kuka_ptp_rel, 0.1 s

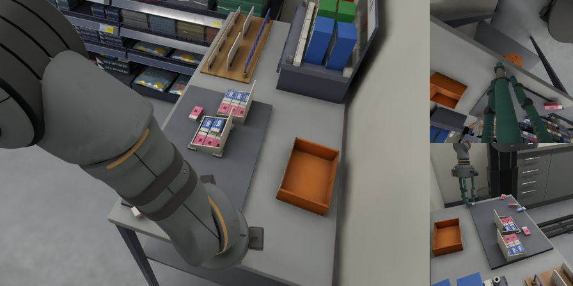R joints -22 105 62 90 34 30 -21, 342 -378 880, 30 -10 -95, -90 30 -32, 44. Torso joints 868. Camera 122 -396 1483, 60 17 -78, 31 -95 4

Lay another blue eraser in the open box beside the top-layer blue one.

PTP_REL {A1 -0.04, A2 0.06, A3 0.00, A4 -0.01, A5 0.05, A6 0.02, A7 -0.08}
GRIP(26.8)
